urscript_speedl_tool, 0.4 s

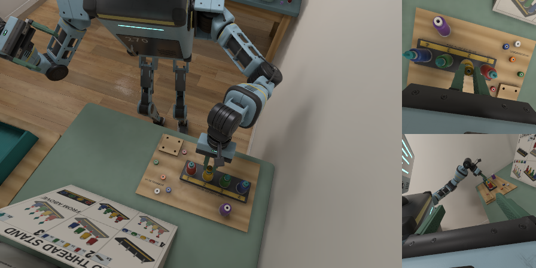R -459 463 523, 93 11 -34, -36 36 -86, 110. L 66 653 221, -10 94 -32, -95 0 30, 19. Base. Camera 778, 5 88 47, 100 -6 0

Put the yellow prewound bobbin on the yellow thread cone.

speedl(in_tool([0.000, 0.000, 0.000, 0.00, 0.00, 0.00]), a=5) # right
rq_move(0) # right
speedl(in_tool([-0.010, 0.001, 0.027, 0.00, 0.00, 0.00]), a=5) # left
rq_move(255) # left
set_base([0.000, 0.000, 0.000])
